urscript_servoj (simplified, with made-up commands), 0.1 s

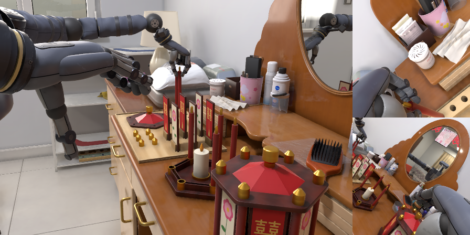R joints 78 109 -70 123 146 -42 -53, 401 -330 322, 33 37 -86, 58 64 50, 96, tips 15 -12 123, 21 106 124, 4 106 125, -13 107 122, -28 104 102. L joints 71 74 -65 65 84 -57 -3, 584 611 183, 0 0 -100, -99 -14 0, 8, tips 15 -32 124, 24 -55 125, 6 -56 125, -10 -40 65, -21 -39 59. Torso joints 649. Base. Camera 464 -749 462, 7 94 -32, 100 -7 1
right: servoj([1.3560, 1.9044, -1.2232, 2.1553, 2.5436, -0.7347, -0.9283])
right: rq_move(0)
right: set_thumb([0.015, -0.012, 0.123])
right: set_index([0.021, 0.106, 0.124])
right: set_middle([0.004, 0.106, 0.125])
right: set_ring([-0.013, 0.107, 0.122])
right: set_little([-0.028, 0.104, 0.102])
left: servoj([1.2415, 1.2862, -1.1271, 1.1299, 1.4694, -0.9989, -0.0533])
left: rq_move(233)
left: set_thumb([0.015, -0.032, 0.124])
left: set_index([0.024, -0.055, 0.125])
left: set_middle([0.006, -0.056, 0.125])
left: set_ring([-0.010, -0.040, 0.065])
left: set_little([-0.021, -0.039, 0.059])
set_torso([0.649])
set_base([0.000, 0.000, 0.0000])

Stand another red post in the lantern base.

left: servoj([1.3171, 1.2868, -1.0941, 1.1657, 1.4253, -1.1097, -0.0234])
left: rq_move(255)
left: set_thumb([0.016, -0.042, 0.121])
left: set_index([0.023, -0.050, 0.124])
left: set_middle([0.006, -0.052, 0.123])
left: set_ring([-0.010, -0.040, 0.063])
left: set_little([-0.021, -0.039, 0.056])
set_base([0.000, 0.000, 0.0001])
